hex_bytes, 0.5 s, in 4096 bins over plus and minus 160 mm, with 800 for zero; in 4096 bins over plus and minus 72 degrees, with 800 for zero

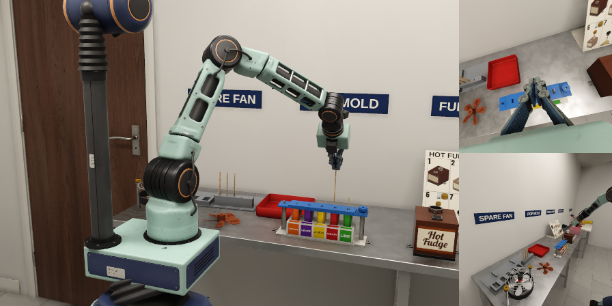R 359 351 1511, 23 74 63, 94 1 -35, 1. Base. Camera 615, 0 20 98, 100 0 0

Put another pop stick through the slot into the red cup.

7B3837824800800800FFF800800800
